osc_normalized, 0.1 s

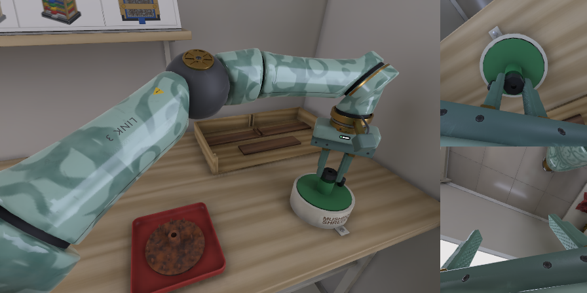R 207 -580 1108, 0 0 -100, 0 100 0, 110. L 622 73 988, 1 0 -100, -19 98 0, 29. Base. Head 37 33. Camera 180 54 1296, 67 50 -54, 60 -80 0

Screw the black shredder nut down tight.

[0.000, 0.000, 0.000, 0.000, 0.000, 0.000, -1.00, 0.000, 0.000, 0.000, 0.000, 0.000, 0.000, 1.00, 0.000, 0.000, 0.000, 0.000, 0.000]
